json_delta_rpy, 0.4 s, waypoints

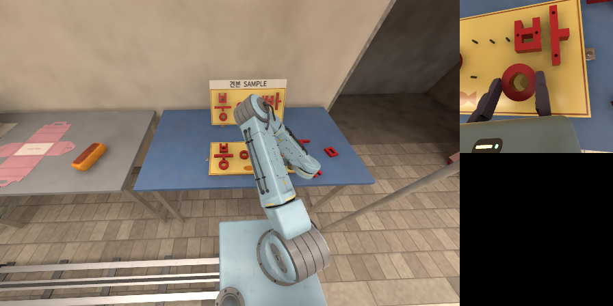R 486 -138 861, 74 6 -67, 9 -100 0, 54. Camera 15 181 1516, 62 -3 -78, -6 -100 0

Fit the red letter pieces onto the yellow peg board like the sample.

{"arm": {"position": {"x": 0.0, "y": -0.5, "z": -4.5}, "rotation": {"roll": 0.1, "pitch": 0.0, "yaw": 0.1}, "grip": 0.62}}
